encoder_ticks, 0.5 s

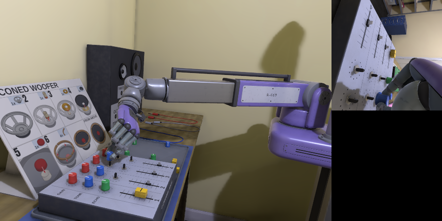R joints -42 90 224 54 -73 -136, 525 641 85, 29 63 -72, -90 44 2, 0, tips 15 37 121, 16 63 122, 7 32 70, -8 29 64, -17 31 56. Torso joints 561. Camera 172 1071 332, 42 -88 -22, -89 -44 7
1567,3072,224,2662,1215,504,0,15,37,121,16,63,122,7,32,70,-8,29,64,-17,31,56,561

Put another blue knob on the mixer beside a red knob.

1568,3061,223,2678,1225,491,0,17,53,115,19,46,117,7,32,70,-8,29,63,-17,31,57,561
